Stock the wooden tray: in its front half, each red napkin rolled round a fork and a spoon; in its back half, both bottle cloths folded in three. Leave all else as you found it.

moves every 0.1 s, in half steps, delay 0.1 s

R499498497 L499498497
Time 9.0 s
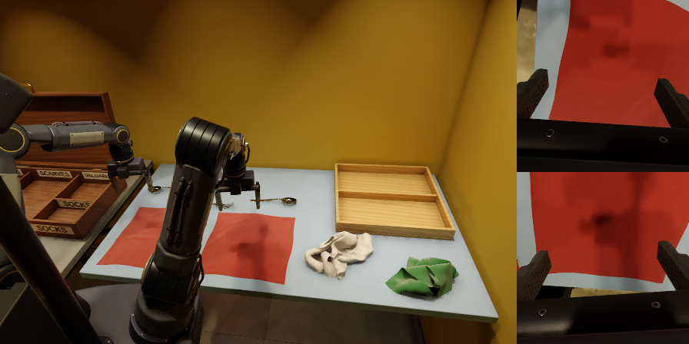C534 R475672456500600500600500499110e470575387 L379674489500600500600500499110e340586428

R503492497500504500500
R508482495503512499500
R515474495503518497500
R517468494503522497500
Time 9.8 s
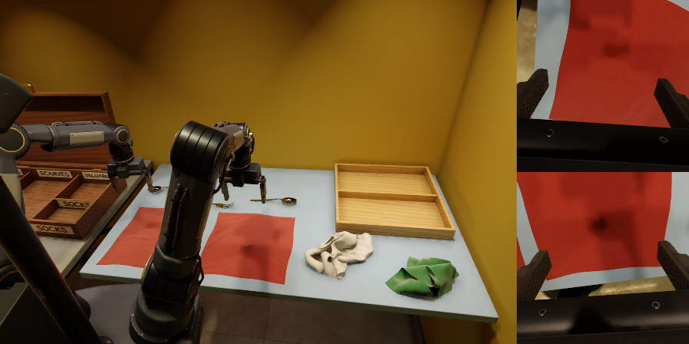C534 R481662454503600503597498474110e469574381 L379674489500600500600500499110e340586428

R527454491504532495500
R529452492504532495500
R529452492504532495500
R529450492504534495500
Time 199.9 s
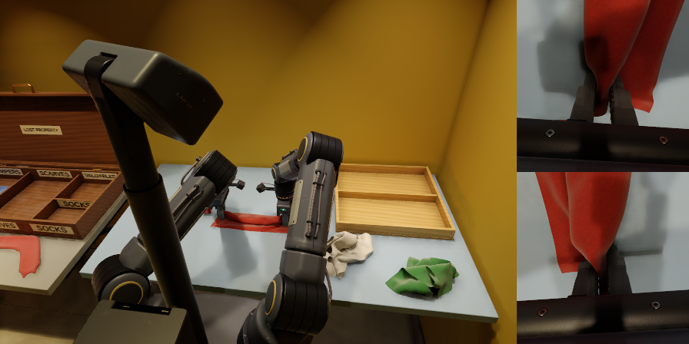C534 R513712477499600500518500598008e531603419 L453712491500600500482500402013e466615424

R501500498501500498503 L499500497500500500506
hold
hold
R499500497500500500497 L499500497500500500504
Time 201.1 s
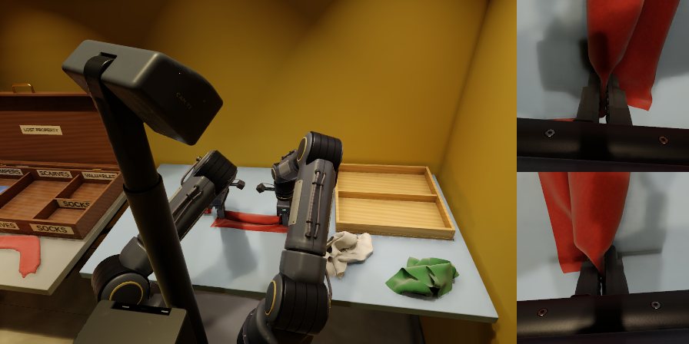C534 R513712477500600500518500598004e531603419 L453712491500600500482500402006e466615424

hold
R498490499 L499494497
R499482497 L499484497
R501468498 L498470495
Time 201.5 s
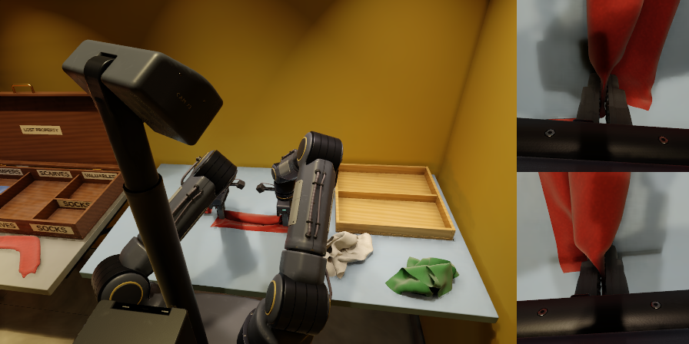C534 R513712477500600500518500598004e531603419 L453711491500600500482500402005e466615423

R501460496 L499460491
R501456496 L500456489
R502456494 L500456487
R504456491 L504458484
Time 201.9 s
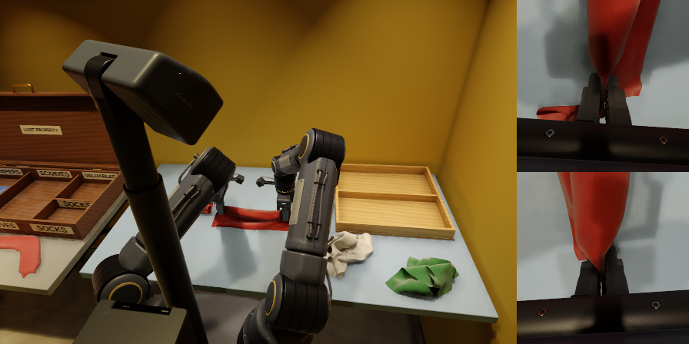C534 R513704477500600500518500598004e531599415 L453704490500600500482500402005e465610420

R507458488 L506460483
R510460485 L510462480
R513462483 L512462479
R516464480 L513464477
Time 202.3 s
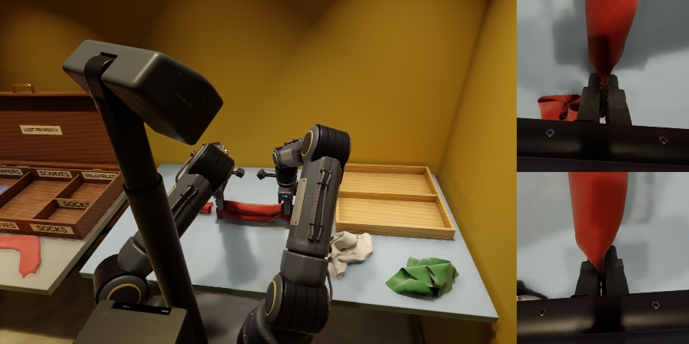C534 R515695474500600500518500598004e533594410 L455695486500600500482500402005e466605415

R517466478 L514466475
R513474483 L510474478
R509484488 L507484486
R503492493 L503492493
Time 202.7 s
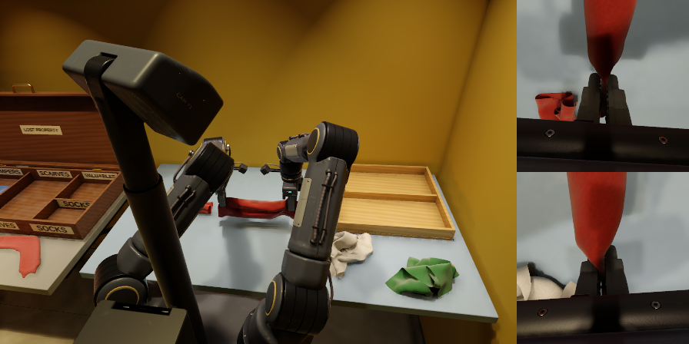C534 R518689470500600500518500598004e535590405 L458688482500600500482500402005e466601409

hold
R499498497
hold
hold
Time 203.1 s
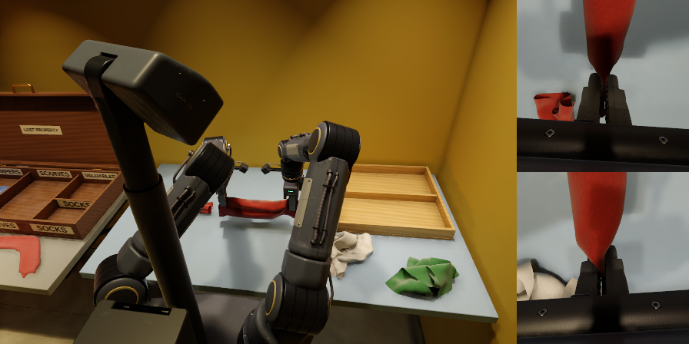C534 R519688470500600500518500598004e535589404 L458688481500600500482500402005e466601408

hold
hold
R501498498 L501498496
R510496495501500498500 L511498493
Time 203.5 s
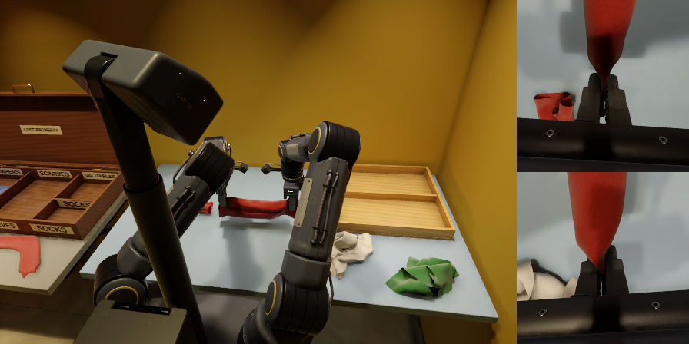C534 R519688470500600500518500598004e535589404 L458688481500600500482500402005e466601408

R525496490500500496500 L523498489
R543496482498500493500 L542496484
R556494476499500491500 L558494477
R562494476499500491500 L563494474
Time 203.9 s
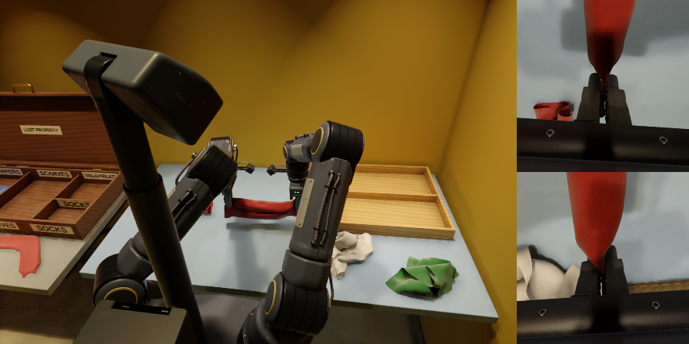C534 R526687467504600499518500598004e537589402 L465687478500600500482500402005e468601405

R563494474497500490500 L563494474
R563494474497500490500 L562496476
R560494476499500491500 L560496476
R562494478500500489500 L560494476
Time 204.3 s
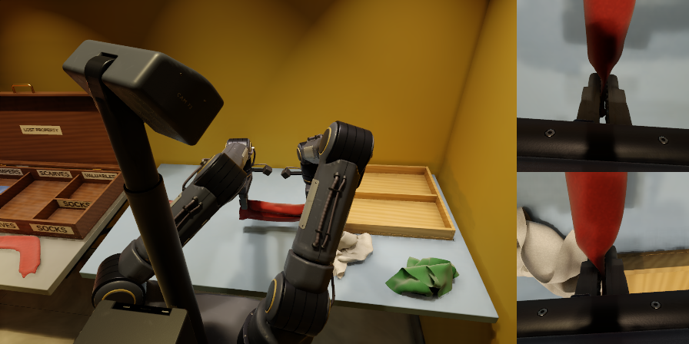C534 R540686462510599498518500598004e540587397 L479686473499600500482500402005e473603399

R562494476498500489500 L560494476
R560494476497500490500 L560494478
R558494477499500491500 L558494477
R546494481499500491500 L546496481
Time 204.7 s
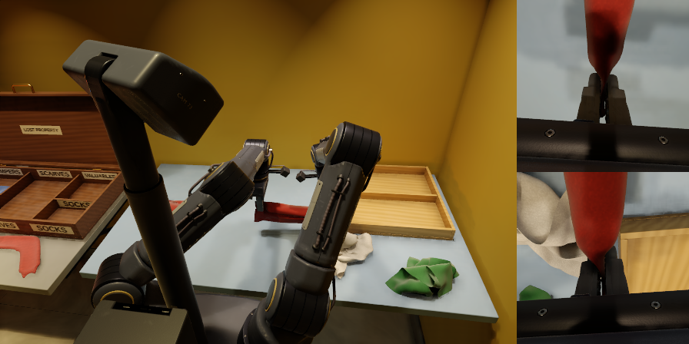C534 R555686456518598497518500598004e543585392 L495685467499600500482500402005e478606393

R531494486 L531496486
R514498492 L514498492
hold
R498498499
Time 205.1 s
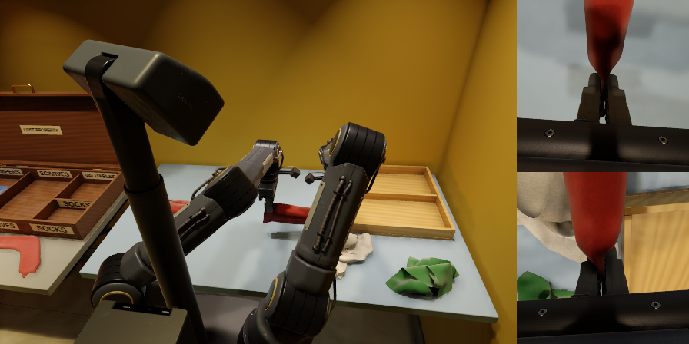C534 R560685455520598496518500598004e544585391 L499685466500600500482500402005e479607392

hold
hold
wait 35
B500499500
B500497500
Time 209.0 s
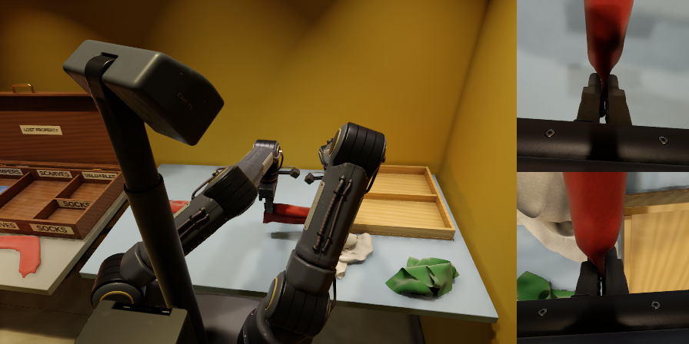C534 R560685455520598496518500598004e544585391 L499685466500600500482500402005e479607392

B500496500
B500495500
B500493500
B500492500
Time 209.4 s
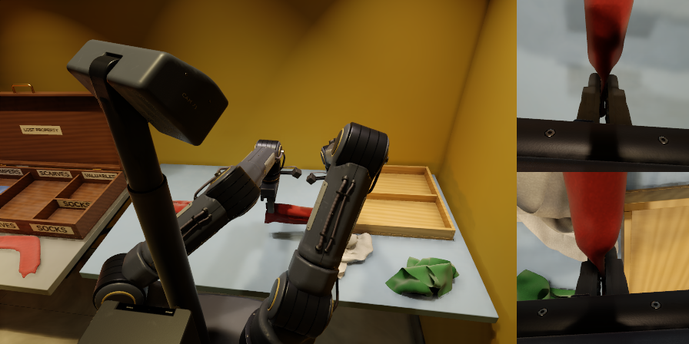C534 R561685454520598496518500598004e545585391 L501685465500600500482500402005e480607392

B500491500
B500491500
B500490500
B500490499
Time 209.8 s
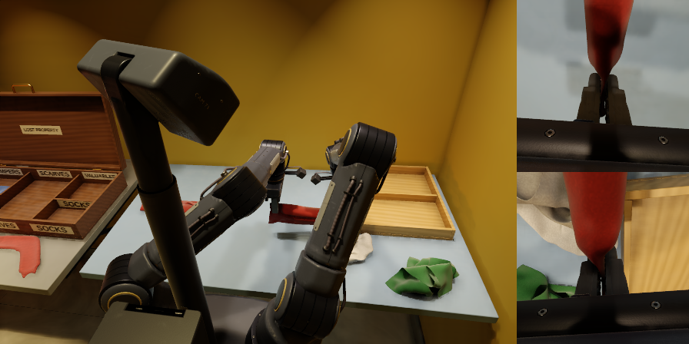C534 R565685454520598496518500598004e550585390 L505685465500600500482500402005e485607391

B500490500
B500490500
B500490500
B500490500
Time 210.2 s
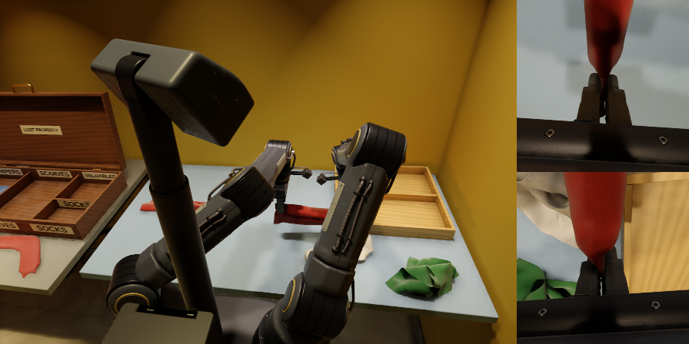C534 R569685453520598496518500598004e553585389 L509685464500600500482500402005e489607391

B500491500
B500492500
B500493500
B500494500
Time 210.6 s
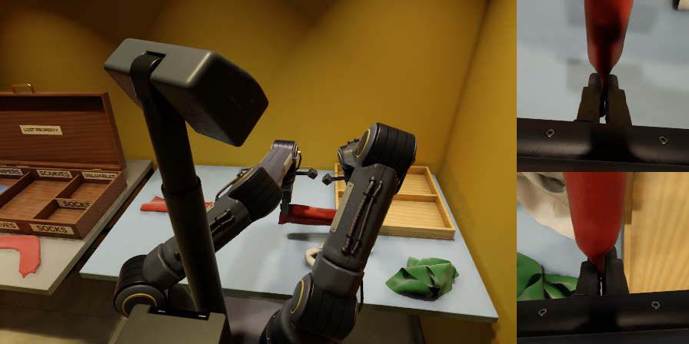C534 R573685452520598496518500598004e557585388 L513685463500600500482500402005e492607390

B500496500
B500497500
hold
hold
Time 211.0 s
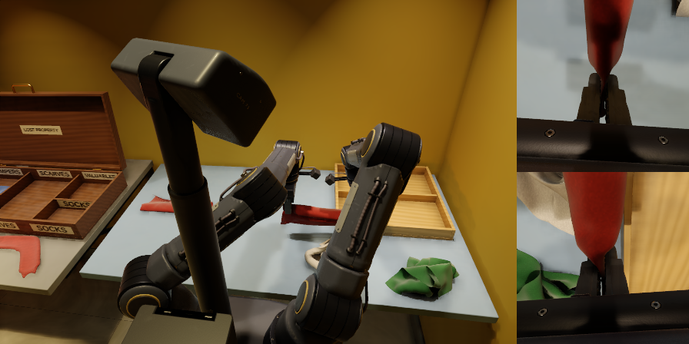C534 R575685452520598496518500598004e559585388 L515685463500600500482500402005e494607390

hold
B500499500
hold
B500498500
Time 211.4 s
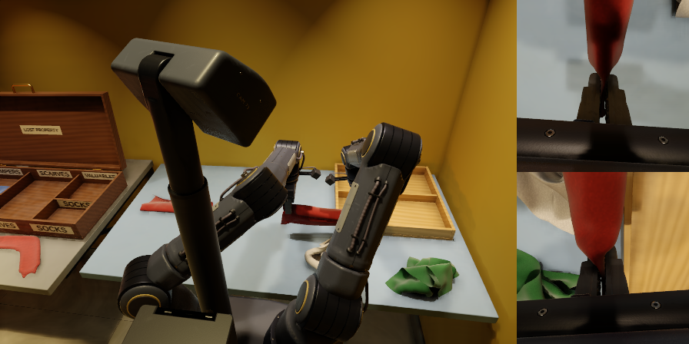C534 R575685452520598496518500598004e559585388 L515685463500600500482500402005e495607389

B500498500
B500497500
B500497499
B500497500
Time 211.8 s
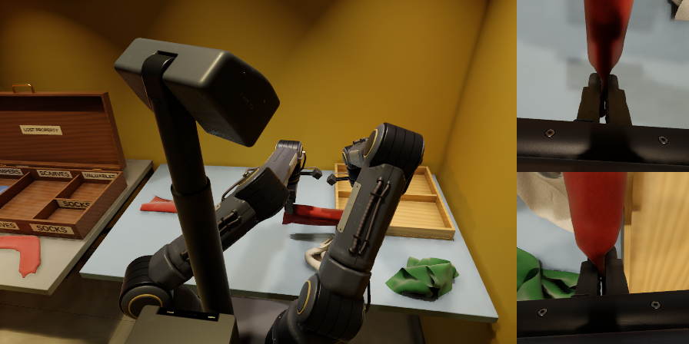C534 R577685452520598496518500598004e560585388 L516685463500600500482500402005e496607389

B500497500
B500496500
B500495500
B500495500
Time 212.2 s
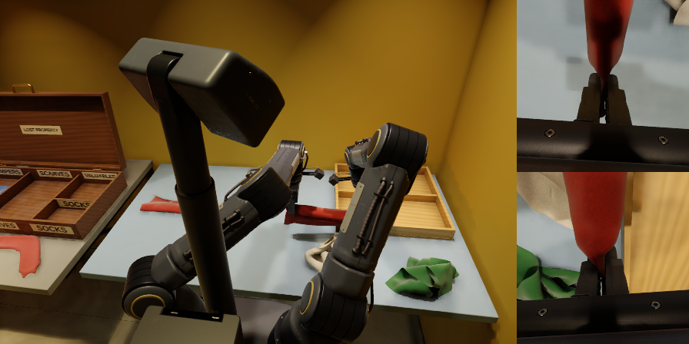C534 R578685451520598496518500598004e562585388 L518685462500600500482500402005e497607389

B500496500
B500496500
B500495500
B500494500
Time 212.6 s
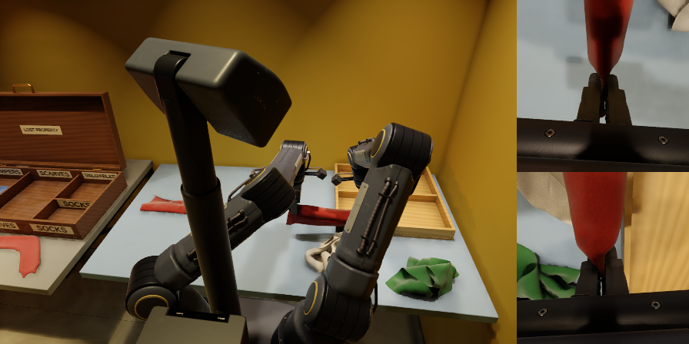C534 R580685451520598496518500598004e564585387 L519685462500600500482500402005e499607389

B500495500
B500495500
B500494500
B500494500
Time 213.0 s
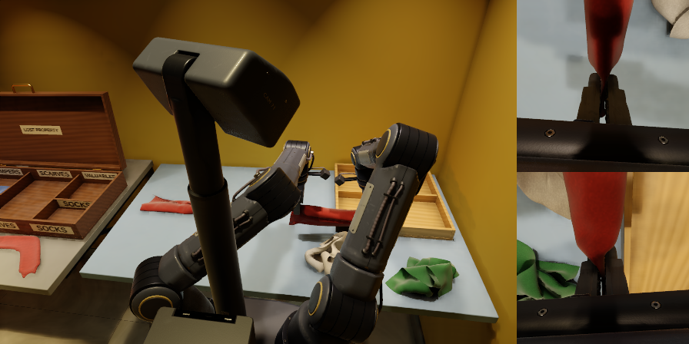C534 R582685451520598496518500598004e566585387 L522685462500600500482500402005e501607388

B500495500
B500495500
B500495500
B500495500
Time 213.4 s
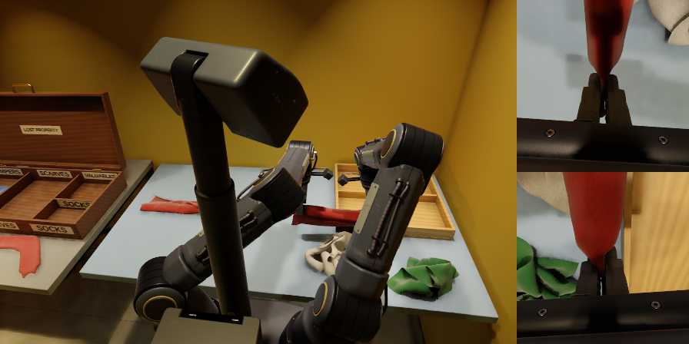C534 R585685450520598496518500598004e568585386 L524685461500600500482500402005e504607388

B500495499
B500495500
B500495500
B500496500
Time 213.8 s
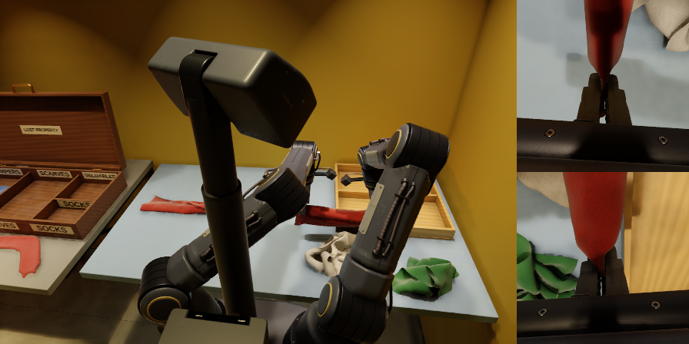C534 R587685450520598496518500598004e571585386 L527685461500600500482500402005e506607387

B500496500
B500496500
B500497500
B500498500
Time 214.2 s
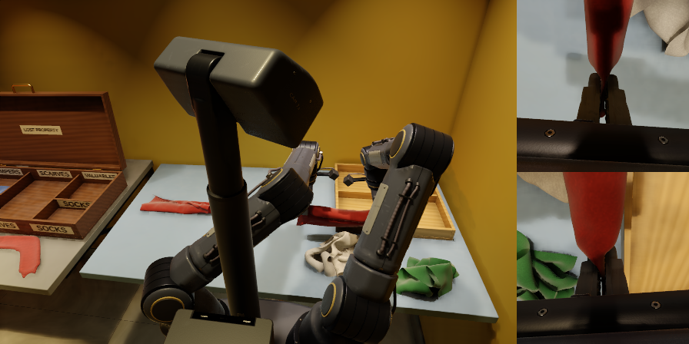C534 R589685449520598496518500598004e573585386 L528685460500600500482500402005e508607387

B500498500
B500497500
hold
hold
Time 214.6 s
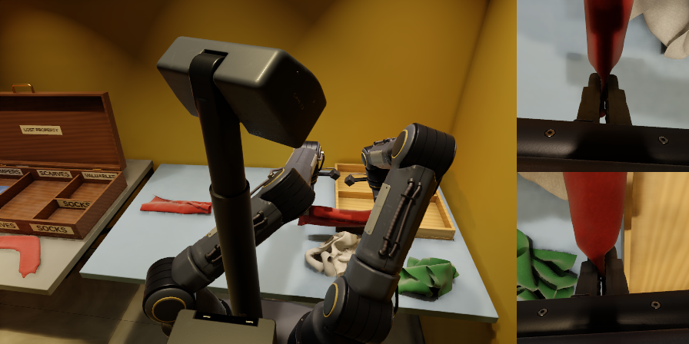C534 R590685449520598496518500598004e573585385 L529685460500600500482500402005e509607387

B500499500
hold
hold
hold
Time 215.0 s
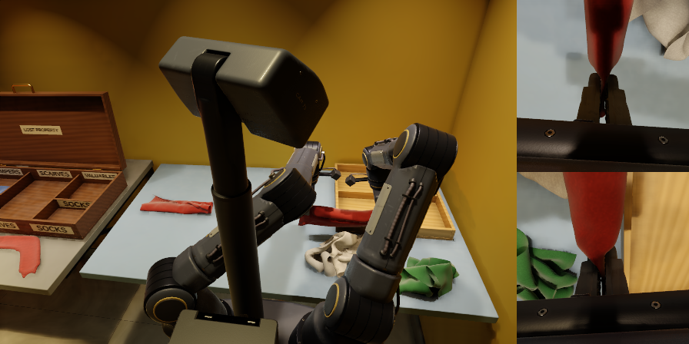C534 R590685449520598496518500598004e574585385 L530685460500600500482500402005e509607387

hold
B500499500
B500498500
B500498500
B500497500
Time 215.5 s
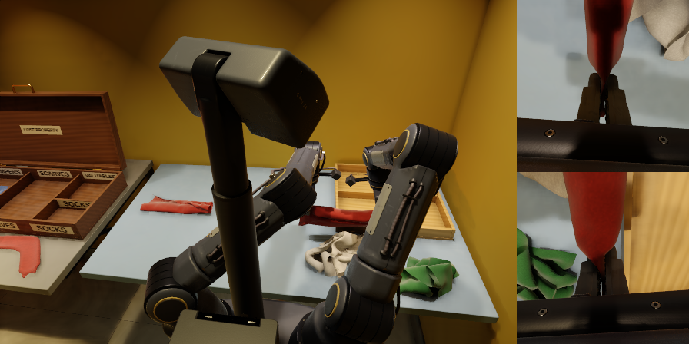C534 R590685449520598496518500598004e574585385 L530685460500600500482500402005e510607387

B500497500
B500497500
B500497500
B500496500
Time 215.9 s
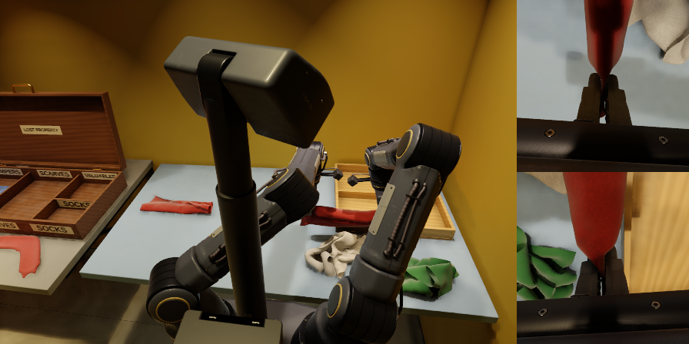C534 R592685449520598496518500598004e575585385 L531685460500600500482500402005e511607387

B500496500
B500496500
B500495499
B500495500
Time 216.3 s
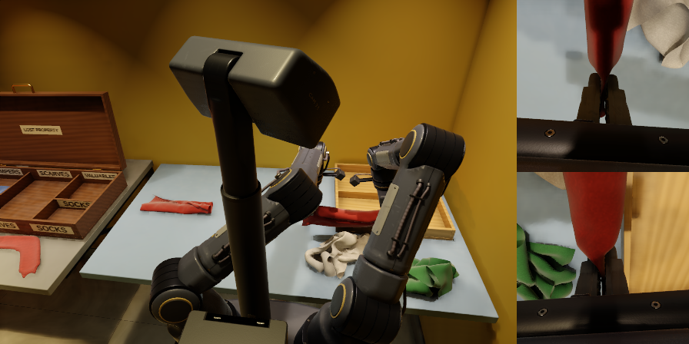C534 R593685449520598496518500598004e577585385 L533685460500600500482500402005e512607386

B500495500
B500495500
B500495500
B500494500
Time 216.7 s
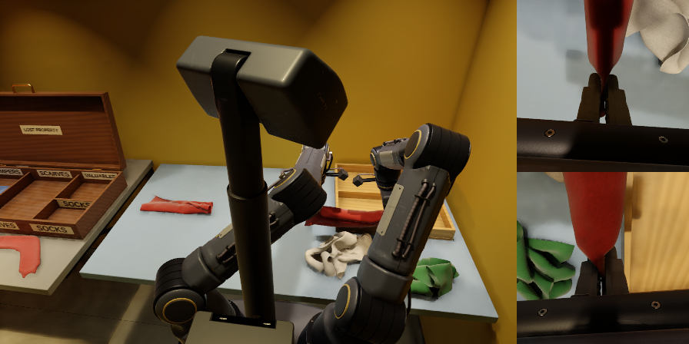C534 R596685448520598496518500598004e579585384 L535685459500600500482500402005e515607386

B500494500
B500495500
B500495500
B500495500
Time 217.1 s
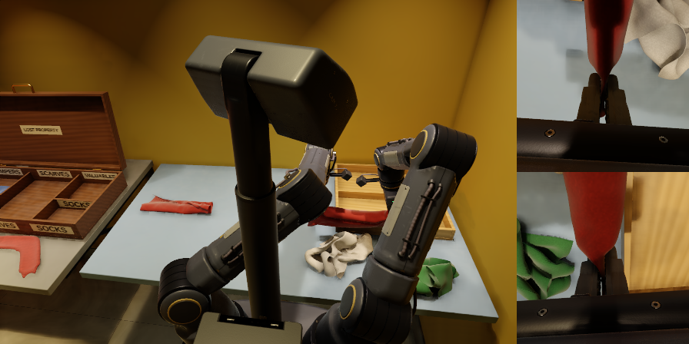C534 R598685448520598496518500598004e582585384 L538685459500600500482500402005e517607385

B500495500
B500495500
B500495500
B500495500
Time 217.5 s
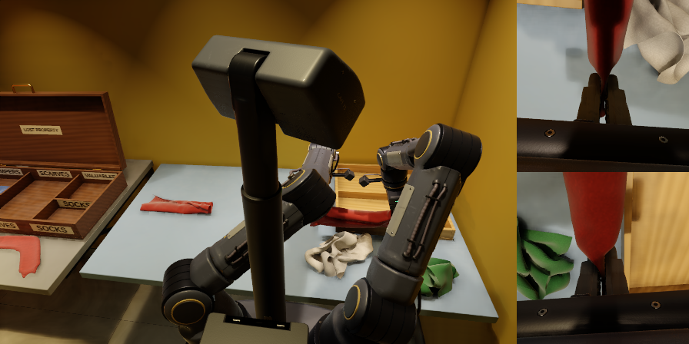C534 R600685447520598496518500598004e584585383 L540685458500600500482500402005e519607385

B500495500
B500495500
B500496500
B500496500
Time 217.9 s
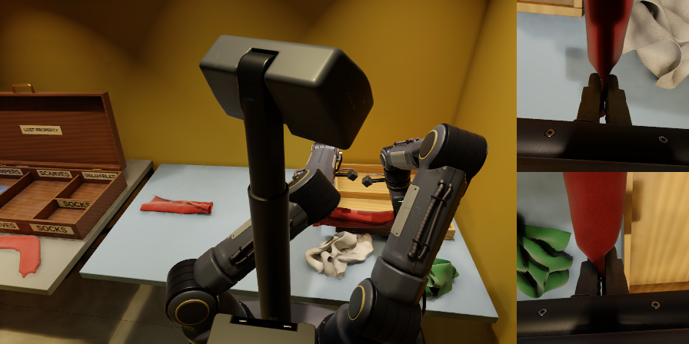C534 R602685447520598496518500598004e586585383 L542685458500600500482500402005e521607385

B500497499
B500497500
B500497500
L498498499 B500497500
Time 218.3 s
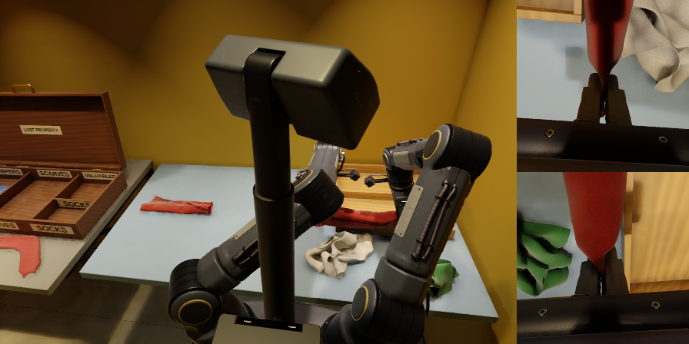C534 R604685447520598496518500598004e588585383 L543685458500600500482500402005e523607384

hold
B500499500
B500499500
hold
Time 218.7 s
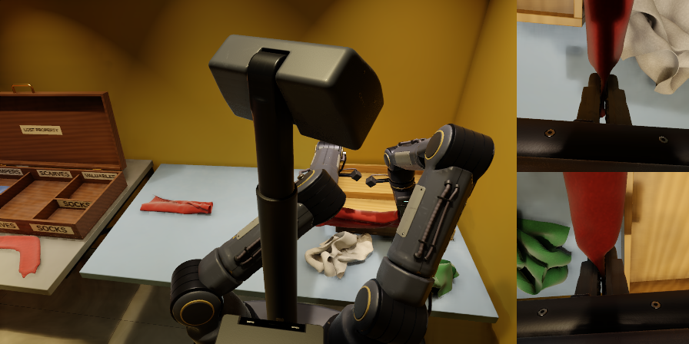C534 R605685446520598496518500598004e588585383 L544685458500600500482500402005e524607384

hold
hold
B500499500
hold
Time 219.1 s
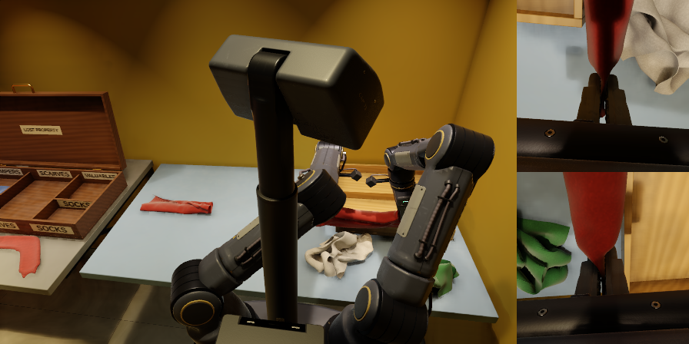C534 R605685446520598496518500598004e589585383 L544685458500600500482500402005e524607384

B500498500
hold
B500498500
B500497500
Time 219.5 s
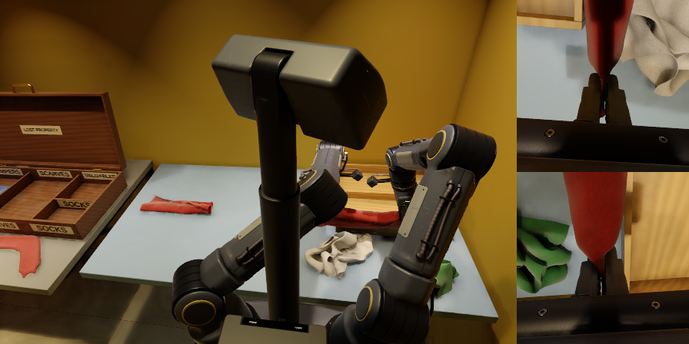C534 R606685446520598496518500598004e589585382 L545685457500600500482500402005e525607384

B500497500
B500497500
B500497500
B500496500
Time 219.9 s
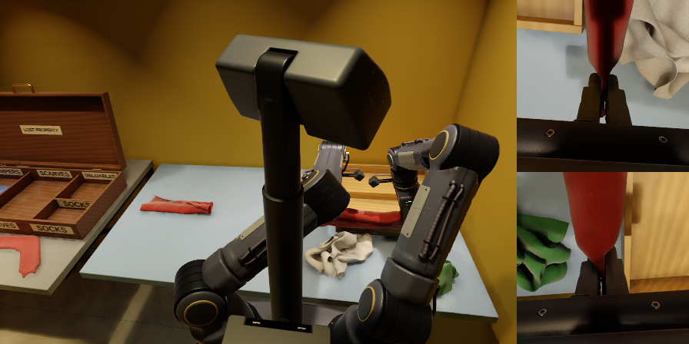C534 R607685446520598496518500598004e591585382 L547685457500600500482500402005e526607384

B500496500
B500495500
B500495500
B500495500
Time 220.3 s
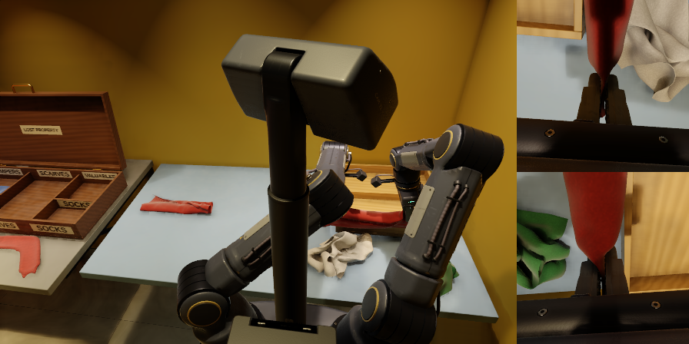C534 R609685446520598496518500598004e593585382 L549685457500600500482500402005e528607384

B500495500
B500495500
B500495500
B500495500
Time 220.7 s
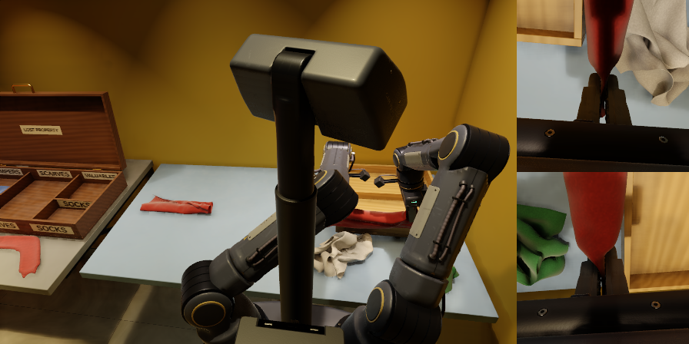C534 R611685445520598496518500598004e595585381 L551685456500600500482500402005e530607383

B500495500
B500494499
B500494499
B500495500
